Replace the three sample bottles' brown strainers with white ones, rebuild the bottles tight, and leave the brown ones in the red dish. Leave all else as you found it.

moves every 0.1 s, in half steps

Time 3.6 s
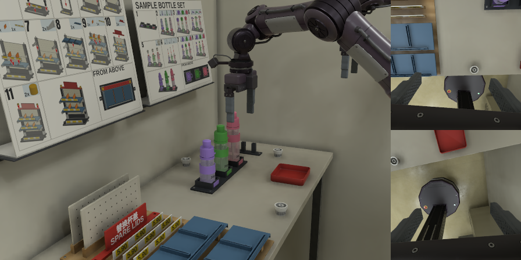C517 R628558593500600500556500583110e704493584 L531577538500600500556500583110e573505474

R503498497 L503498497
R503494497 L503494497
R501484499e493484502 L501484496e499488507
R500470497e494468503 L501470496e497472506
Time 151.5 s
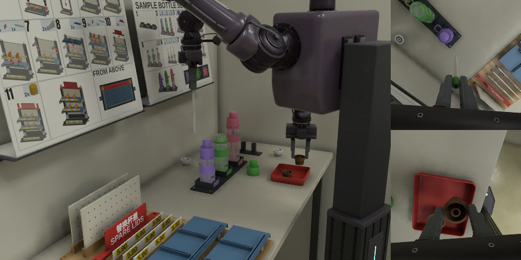C517 R596641620500600500598500482040e646535663 L496565587500600500519500402011e483482514

hold
hold
hold
hold
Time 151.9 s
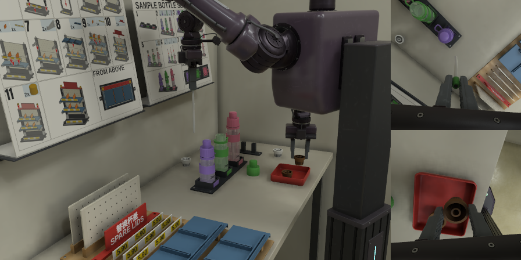C517 R596641620500600500598500482040e646536663 L496565587500600500519500402011e483482514

R505516494
R510534493
R508542494
R503540497
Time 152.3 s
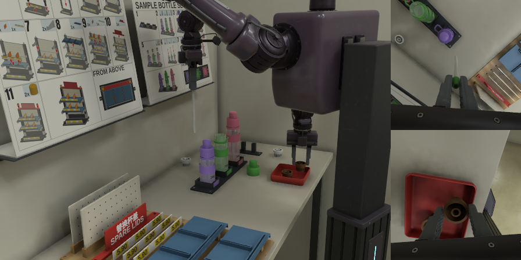C517 R597648620500600500598500481040e645539663 L496565587500600500519500402011e483482514

R501532499
R501522499
hold
hold
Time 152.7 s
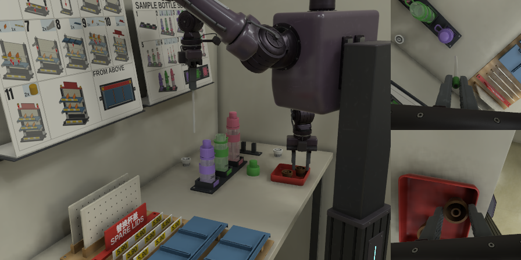C517 R597652619500600500598500482040e644542662 L496565587500600500519500402011e483482514

hold
R501500499500500500511
hold
hold
hold
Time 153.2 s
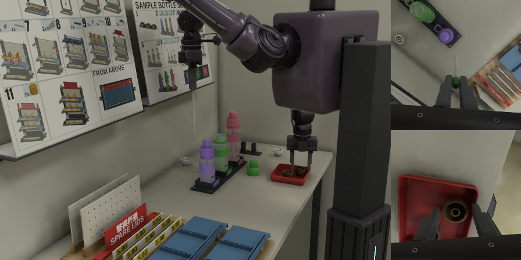C517 R597653620500600500598500482051e644542662 L496565587500600500519500402011e483482514

R500486500
R500466500
R490450507499508501500
R475442523494520503500
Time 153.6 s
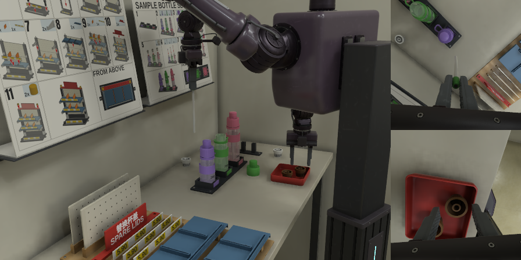C517 R596646620499600500598501479051e646538662 L496565587500600500519500402011e483482514

R460440542492528503500
R451442555490532502500
R445444561490534505500e503466500
R441446563490534505500
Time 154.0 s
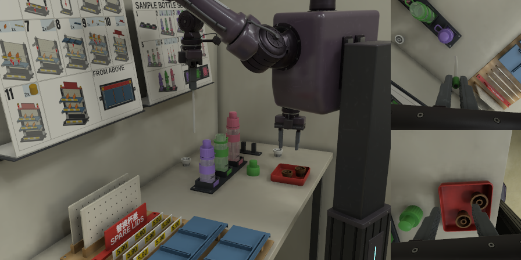C517 R586633632496600493590501457051e649531662 L496565587500600500519500402011e483482514

R438446565490534505500
R437450567492532506500
R435454568495532506500
R435458568495530506500
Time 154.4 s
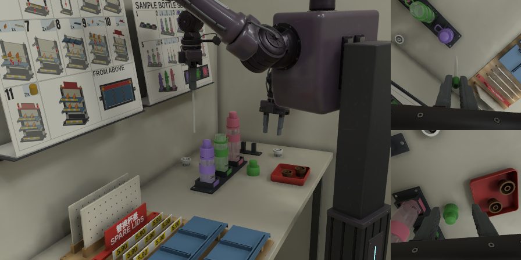C517 R572623647490599488576500435051e647527663 L496565587500600500519500402011e483482514

R431466570493530507500
R429476573495530506500e455492510
R427486571496528507500e446496507
R426498570496528507500e442504509
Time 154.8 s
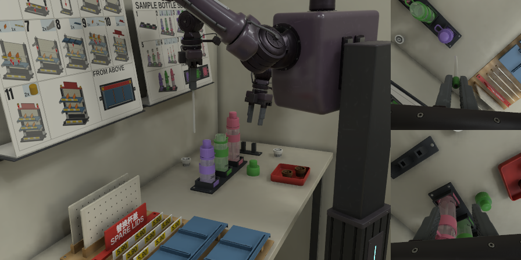C517 R556617663482597487560500420051e638525664 L496565587500600500519500402011e483482514

R427514569496528507500
R427528566497526509500
R430540563497526509500
R431550556499524507500
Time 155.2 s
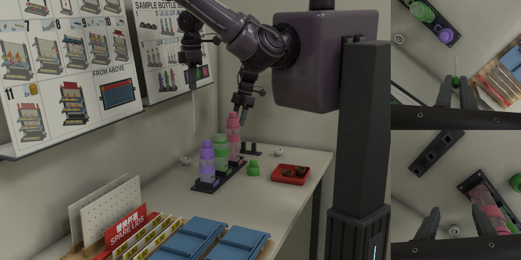C517 R539623678474596488542500409051e624530665 L496565587500600500519500402011e483482514

R429558546499524507500
R423560535499524507500
R418556517500524508500
R413550493500522508500
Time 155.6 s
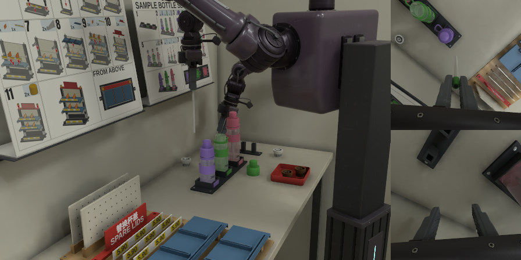C517 R522635686468594491525499403051e606540660 L496565587500600500519500402011e483482514

R414542469502522507500
R418528447502520507500
R424518431500520506500
R430510423500520506500
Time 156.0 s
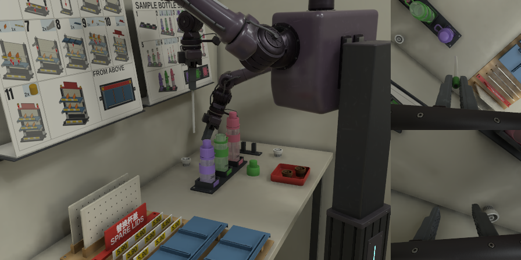C517 R505642679463593496511500401051e593547652 L496565587500600500519500402011e483482514

R434506418502520507500
R435504420502518507500
R444502428500514506500
R454500443500512503500
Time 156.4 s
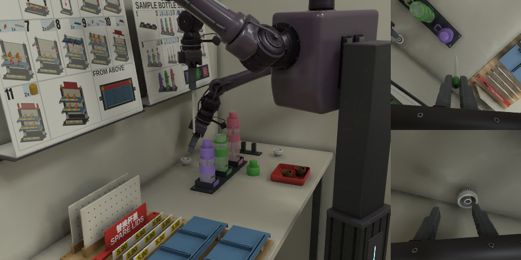C517 R488644660458591502496500400051e586551645 L496565587500600500519500402011e483482514

R473500461500508503500
R491500483
hold
hold
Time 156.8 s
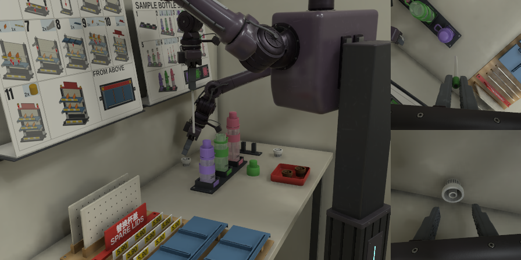C517 R484644655457590504492500400051e583552642 L496565587500600500519500402011e483482514

hold
hold
hold
R506496497
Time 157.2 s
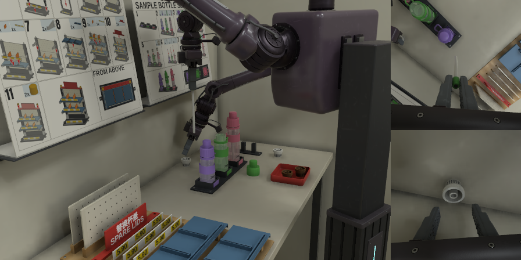C517 R484644655457590503492500400051e583552642 L496565587500600500519500402011e483482514

hold
hold
R504496501
hold
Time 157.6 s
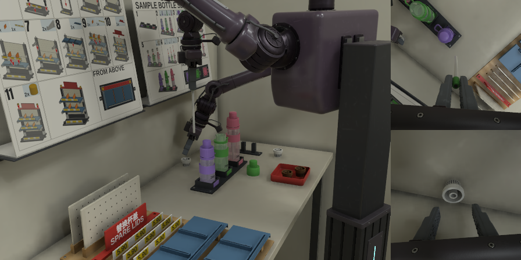C517 R485644655457590503492500400051e583552643 L496565587500600500519500402011e483482514

R504502498
R507520501
R509538503
R507542501
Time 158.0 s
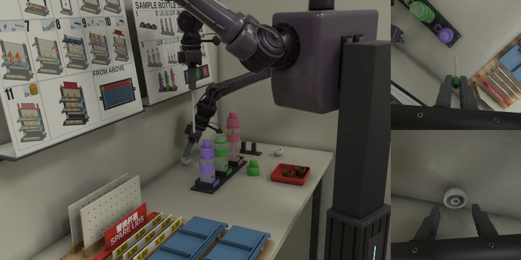C517 R485649656457590503492500400051e583554641 L496565587500600500519500402011e483482514

R504532498
R503516500
R504502498
hold
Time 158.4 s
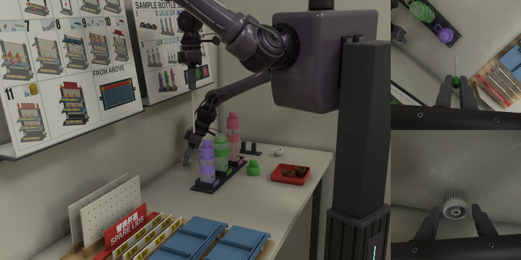C517 R485654656457590503493500400051e581556638 L496565587500600500519500402011e483482514

hold
hold
hold
R504498498500500500485
hold
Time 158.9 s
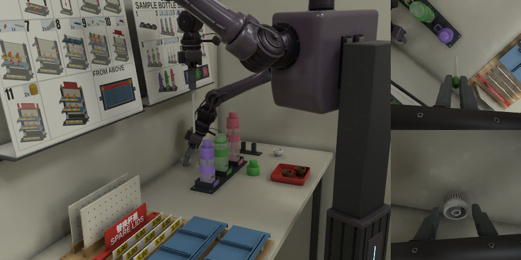C517 R485653656457590503492500400051e581556638 L496565587500600500519500402011e483482514

hold
hold
hold
hold
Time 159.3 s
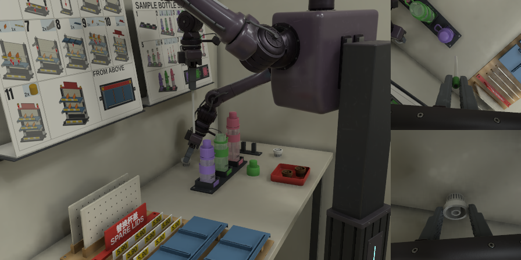C517 R485654656457590503492500400040e581556638 L496565587500600500519500402011e483482514

R504486498501502501500
R506466497504504504495
R510450490507506507500
R518440478512512511500e554492548
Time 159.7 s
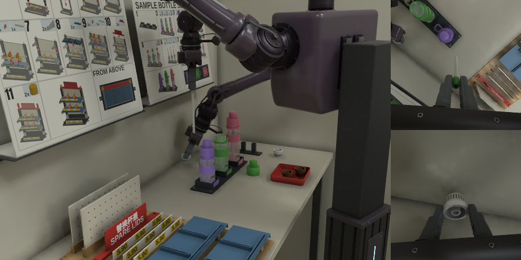C517 R486648655455589508490503401040e586554644 L496565587500600500519500402011e483482514

R523432467513516515500
R528426455512518514500
R534424444509518514500
R538428439505518510500
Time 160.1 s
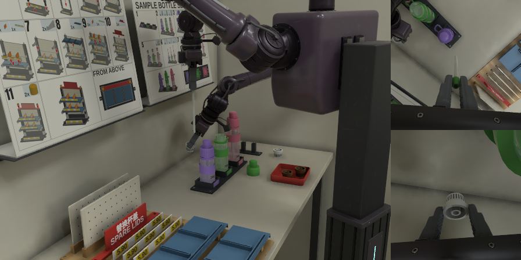C517 R492632646448582522476510404040e598552653 L496565587500600500519500402011e483482514

R542432438500518506500
R545434438497518500500
R552436439493518496500
R559438440490516493500
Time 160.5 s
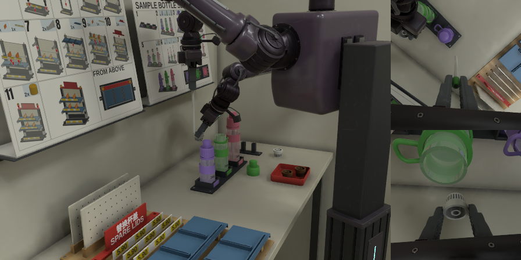C517 R501617633450582527462508408040e601552654 L496565587500600500519500402011e483482514

R566444447488516492500e484482499
R578456461486516489500e490448513
R586470476485514486500e503428523
R578486493487512488500e519444521
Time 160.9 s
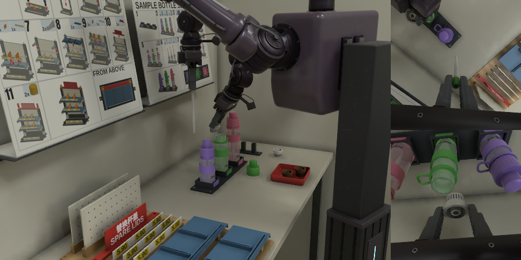C517 R515608625456586525454502411040e600543657 L496565587500600500519500402011e483482514

R561498502488510489500e522464515
R535504503e513478510
R513500501e506490505
hold
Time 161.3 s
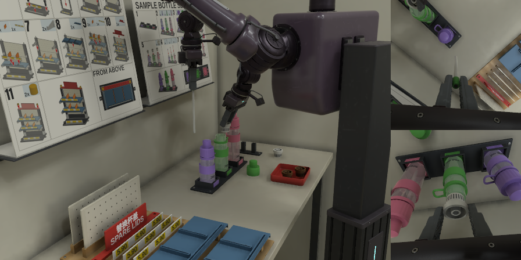C517 R525607625463590522449500414040e604537659 L496565587500600500519500402011e483482514

hold
R503500497
hold
R504500498
hold
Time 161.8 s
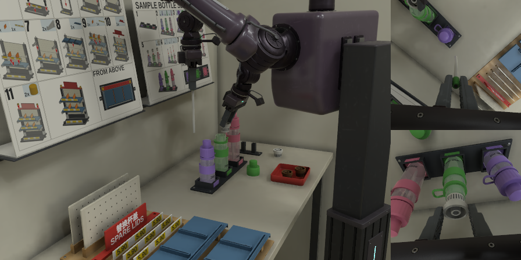C517 R525607625463590522449500414040e604537659 L496565587500600500519500402011e483482514

R503500500
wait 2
R501498499
R493500504
R485502510e494488500
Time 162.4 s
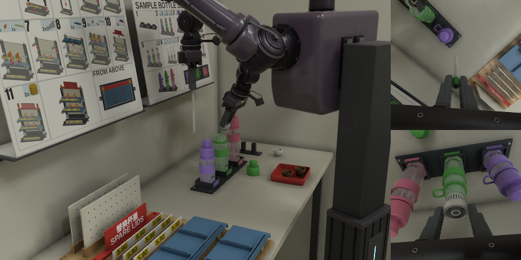C517 R524607625463590522449500414040e603537659 L496565587500600500519500402011e483482514

R483504512e493484499
R486506509e494486500
R494512503e496492499
R500518500e497494500
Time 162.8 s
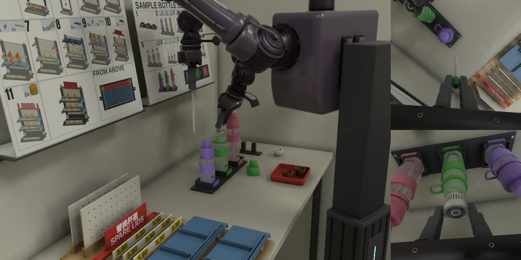C517 R521609627463590522449500414040e602534659 L496565587500600500519500402011e483482514

R503520500e499494501
R504520498e499496501
R504520498
R503518500
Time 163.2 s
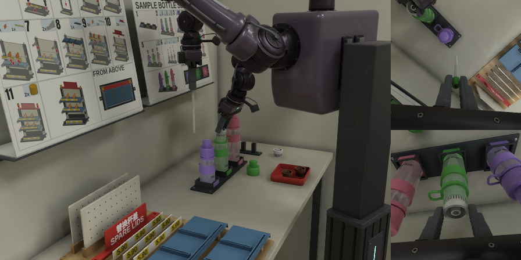C517 R521614627463590522449500414040e601534659 L496565587500600500519500402011e483482514

R501514499
R501510499
hold
hold
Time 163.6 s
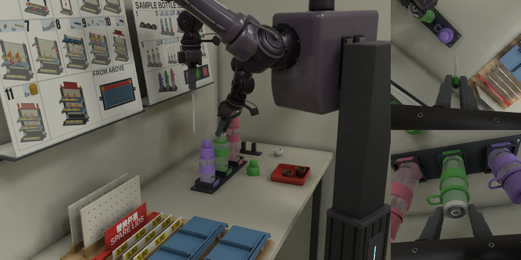C517 R520617627463590522449500414040e601535658 L496565587500600500519500402011e483482514

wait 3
R503498500
hold
hold
R503498500500500500522
hold
hold
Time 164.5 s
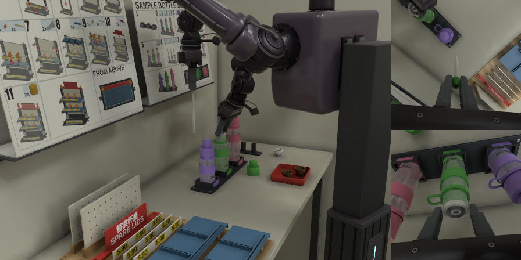C517 R520617628463590522449500414044e601535658 L496565587500600500519500402011e483482514

hold
hold
hold
R503494500
R503476500
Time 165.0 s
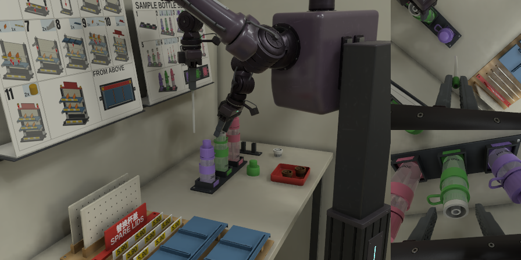C517 R520616628463590522449500414062e601535658 L496565587500600500519500402011e483482514

R504456498499496499500
R510444495498488496500e509464508
R520442494497480494500e519446509 L506498503
R545466496497474492500e541454514 L518502522500502500500
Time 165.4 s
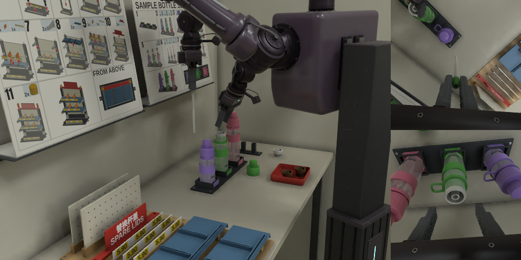C517 R522606627464592518456500410062e604527660 L496565587500600500519500402011e483482514

R568494501497472492500 L532508547
R578510505495468490500 L547514569499504501500
R577516506497466489500 L555516585
R568520507497468489500 L556518586500504500500e527494597
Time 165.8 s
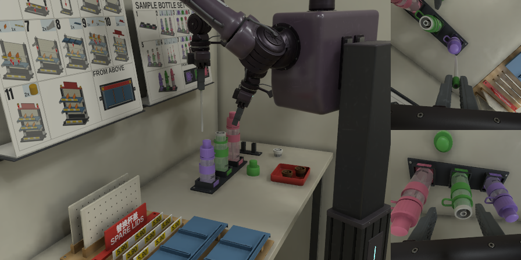C517 R537606628468594507479500402062e618525664 L504568601499600499517499401011e486480531

R558524503497468489500 L553518583501506499500e534498595
R545534499500466489500 L553518581503506500500e538506594
R534544496500466489500 L552516579503504500500
R524550498501468487500 L543514565501504499500
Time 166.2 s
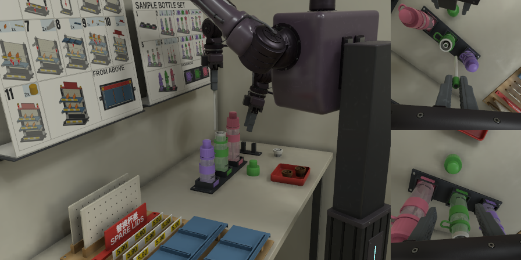C517 R548614628475597499504500400062e626527665 L516572620500600499513499401011e494480551

R518550498502468489500e492526500 L531510549500504500500
R514548497502466489500 L516504524
R511546497504466490500
R507544496504468490500 L500498494503500500500
